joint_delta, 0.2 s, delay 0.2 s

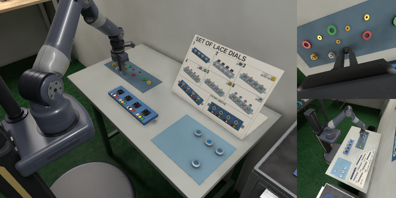R joints -28 58 75 0 47 27, 519 250 23, 0 1 -100, 1 -100 -1, 17. Torso joints 525. Base. Camera -6 -703 710, 45 61 -65, 77 -63 -6

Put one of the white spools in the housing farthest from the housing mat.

R500494501500505500492 B500500500
